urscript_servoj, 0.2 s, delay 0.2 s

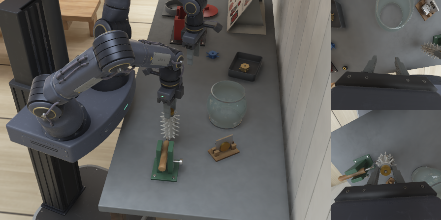R joints -19 51 31 105 -48 57 80, 354 62 166, 0 0 -100, -1 100 0, 38. L joints -18 6 -28 120 -21 53 2, 345 297 239, 1 0 -100, 0 -100 0, 52. Torso joints 540. Base. Camera 855 -1061 1250, -31 68 -66, 91 41 -1
servoj([-0.3316, 0.8845, 0.5488, 1.8275, -0.8382, 0.9878, 1.3878]) # right
rq_move(168) # right
servoj([-0.3058, 0.1016, -0.4905, 2.0945, -0.3706, 0.9195, 0.0371]) # left
rq_move(134) # left
set_torso([0.540])
set_base([0.000, 0.000, 0.0000])

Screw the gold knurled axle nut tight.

servoj([-0.3323, 0.8791, 0.5502, 1.8254, -0.8319, 0.9929, 1.3895]) # right
rq_move(116) # right
set_base([0.000, 0.000, -0.0002])
